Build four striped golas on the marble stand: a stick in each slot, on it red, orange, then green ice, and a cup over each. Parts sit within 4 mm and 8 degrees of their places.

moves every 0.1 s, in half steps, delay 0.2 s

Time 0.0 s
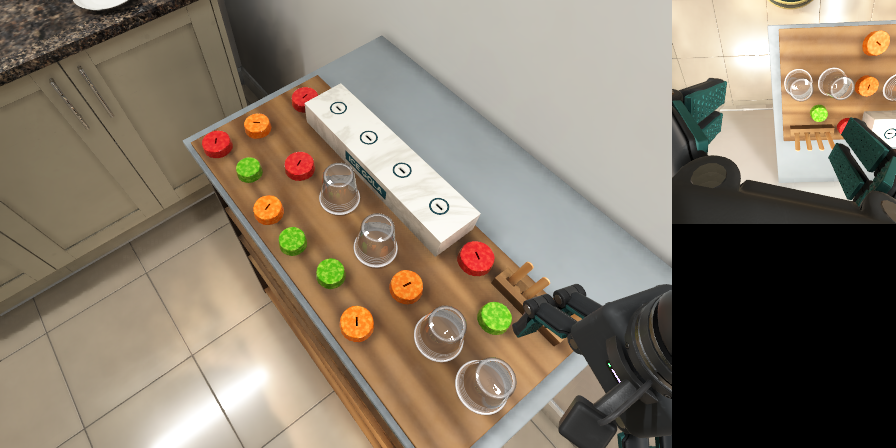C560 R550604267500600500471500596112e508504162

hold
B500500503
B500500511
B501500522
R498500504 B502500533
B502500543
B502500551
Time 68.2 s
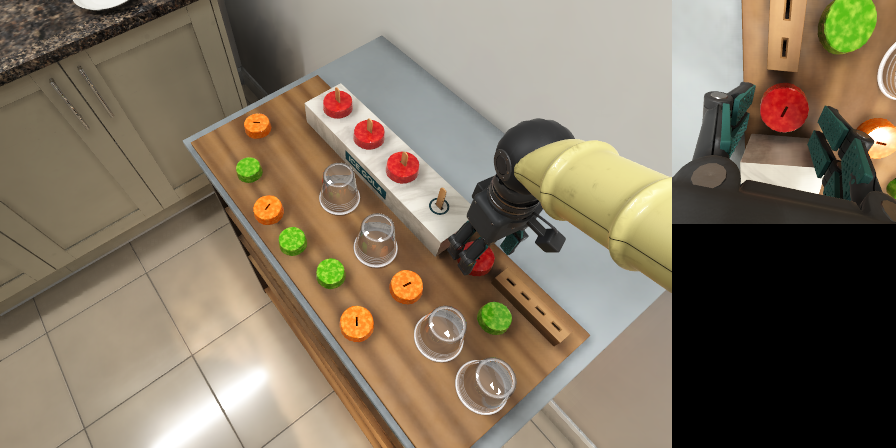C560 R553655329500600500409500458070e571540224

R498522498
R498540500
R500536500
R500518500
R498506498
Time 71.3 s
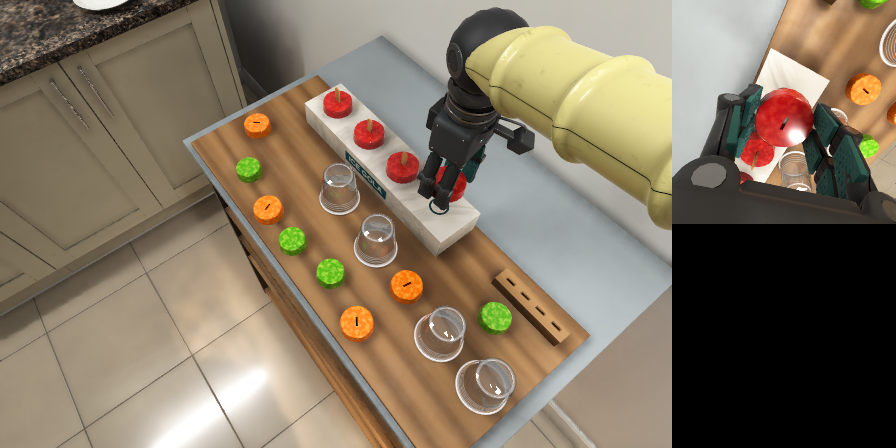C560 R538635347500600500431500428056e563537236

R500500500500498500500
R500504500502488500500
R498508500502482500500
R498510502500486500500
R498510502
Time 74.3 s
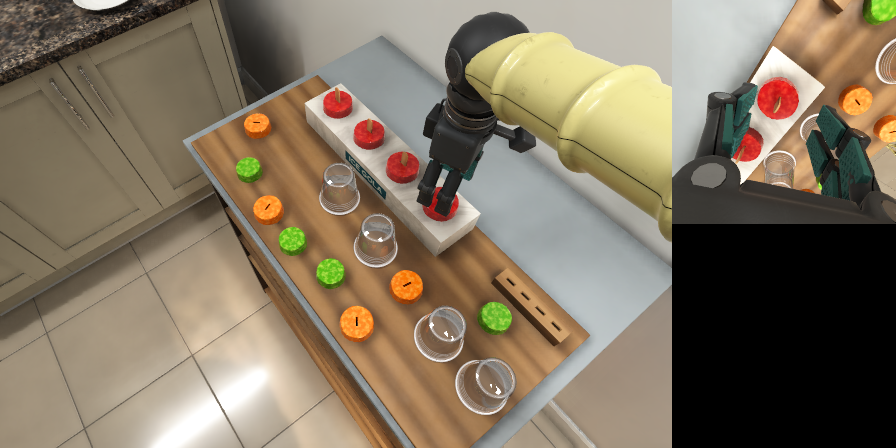C560 R536632342500600501450501413061e566538231

R459516420498432500500e534518447
R463536428498432502500e536528459
R467550435498432502500e537534471
R476572447498434500500e534542489
R482588461498438500500e532548503
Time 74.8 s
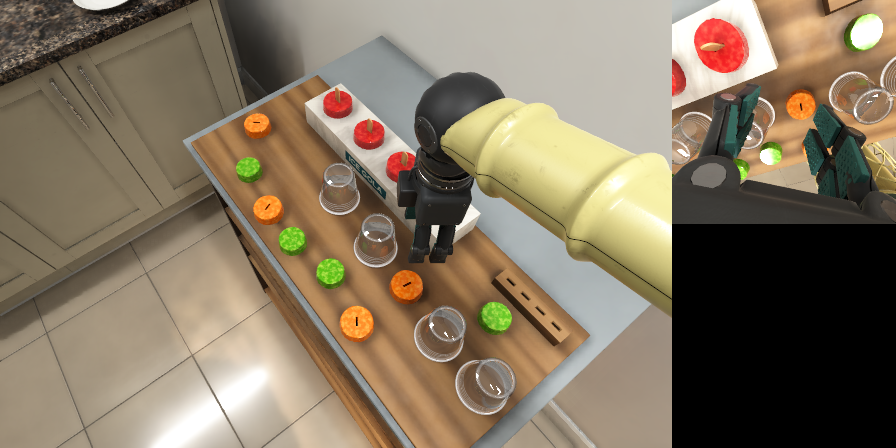C560 R526638321500600501510501401060e575543218

R489580480500456502500
R494558492500476502500
R496528498500490500500
hold
hold
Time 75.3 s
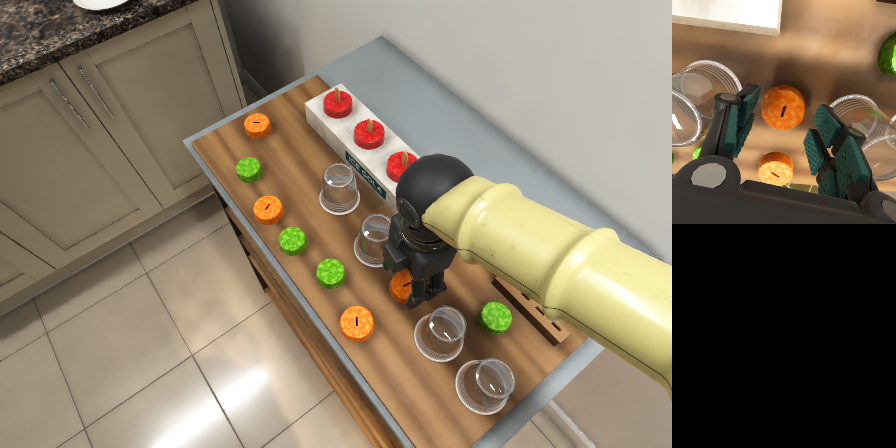C560 R523656316500600500544500410060e580551220

hold
R498522500
R496540500
R498536500
R500518500
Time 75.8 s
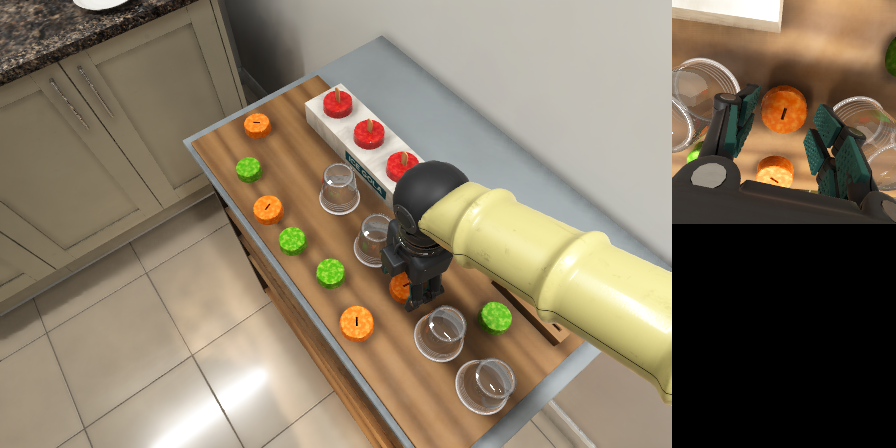C560 R523660316500600500544500410060e580553222

R500506500
R498500500500500500483e504508500
hold
R500500500
hold
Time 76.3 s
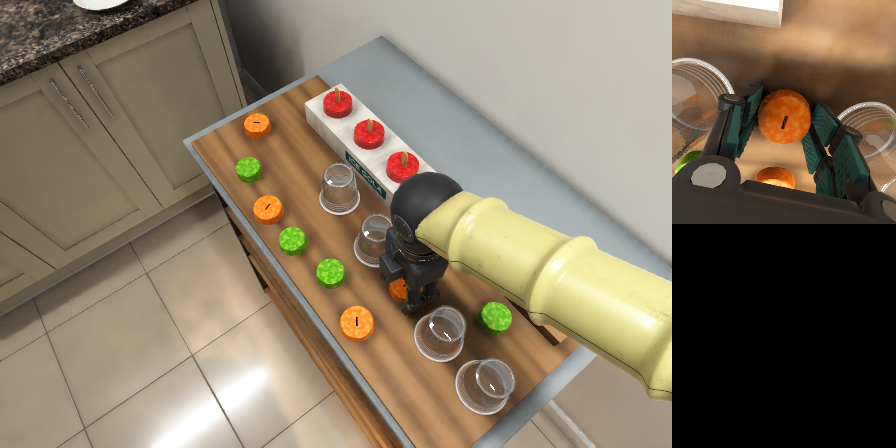C560 R523662316500600500544500410050e581554223

R500496502500502500500
R500474502500508500492
R500446502500516500500
R502422506500536500500
R505410516500556500500e477454481
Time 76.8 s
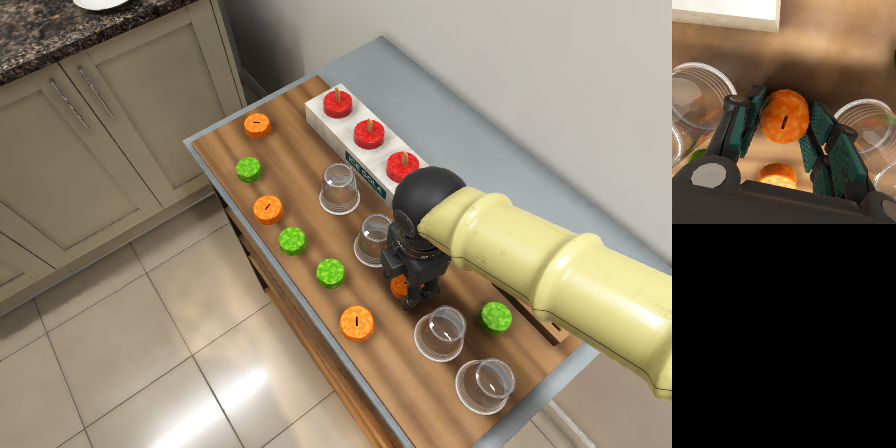C560 R523657316500600500538500408049e580551221

R511416526498566500500e474456491
R519430535498568500500e470460503
R522446545500568498500e467464513
R526456551500568498500
R530468559500566500500
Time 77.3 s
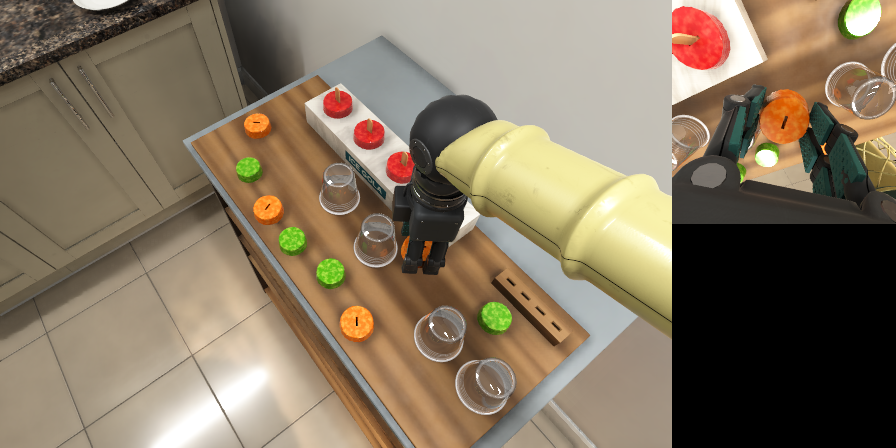C560 R527636324500600500479500402049e573540220

R531480565500566500500
R535490573500564498500e466486553
R537500578502560498500e470496559
R528514561502544498500e478504549
R515524533502522498500
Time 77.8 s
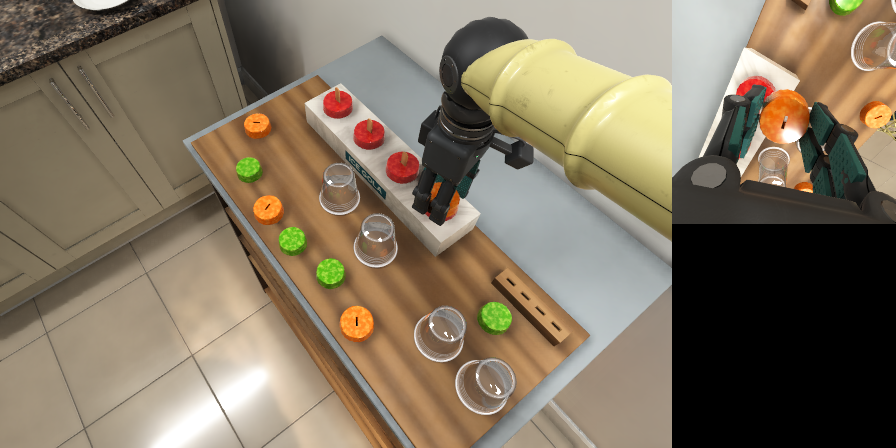C560 R536631343499600499426499433049e563535232

R506516512502508498500
hold
R500500500500500500500
hold
hold
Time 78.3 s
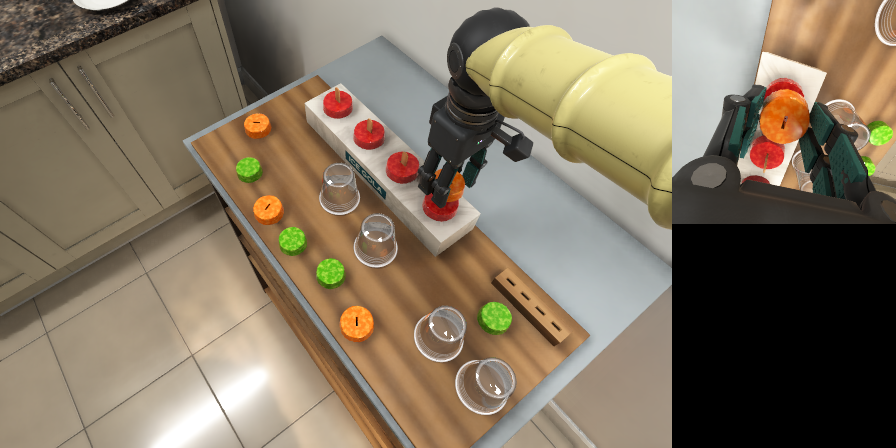C560 R538635347500600500419500441049e562536236

R498504500
R498508500
R500510500
R502510498
R500510498
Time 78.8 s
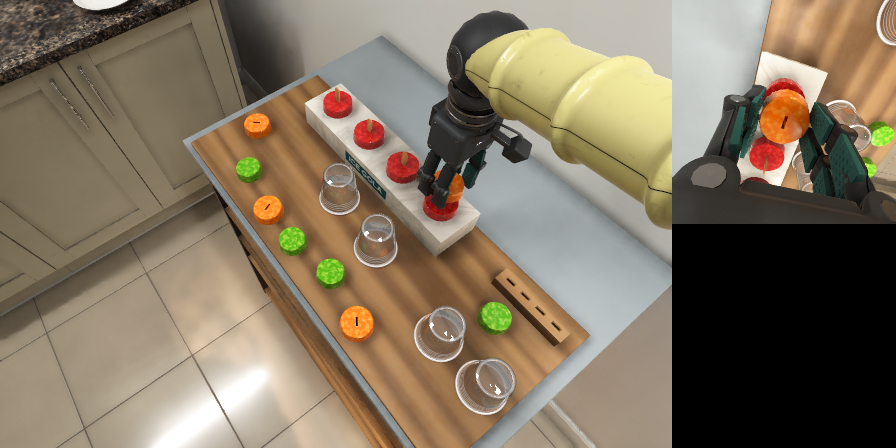C560 R538636347500600500419500441049e562537237

R498508500
R498506500
R498502502
hold
hold
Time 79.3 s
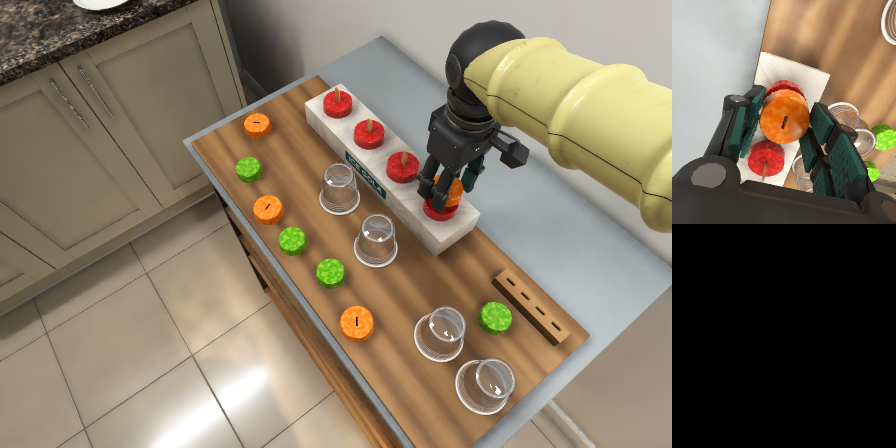C560 R538638347500600500419500441049e562537238

R500516500
R500532498
R498532500
R498516500
R498506498
